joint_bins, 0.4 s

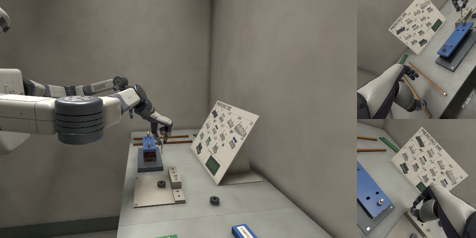R joints 86 31 -86 97 53 -71 62, 631 -66 925, 5 1 -100, 99 16 5, 0, tips 15 36 124, 16 57 126, 7 44 64, -10 42 58, -21 42 53. L joints 64 65 -52 93 84 -67 -5, 594 359 944, 0 0 -100, -88 48 0, 65, tips 15 -7 124, 23 -86 126, 7 -86 125, -10 -40 66, -21 -39 59. Torso joints 622. Base. Camera 431 -903 1209, 30 93 -22, 95 -31 0

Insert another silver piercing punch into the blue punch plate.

133 79 128 109 119 89 177 0 128 128 128 128 128 128 128 128 128 128 128 128 128 128 128 127 128 128 128 127 130 128 170 128 128 128 128 128 128 128 128 128 128 128 128 128 128 128 131 128 128 128
